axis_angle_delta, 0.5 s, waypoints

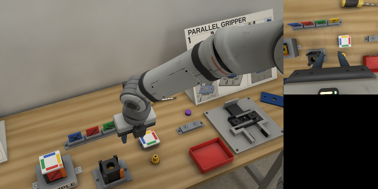R 380 322 923, 20 4 -98, 19 -98 0, 46. Camera -118 400 1584, 70 -15 -69, -20 -98 0

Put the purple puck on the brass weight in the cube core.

position: 10.9 -16.7 0.0; rotation: -0.23 0.97 -0.04 7.7
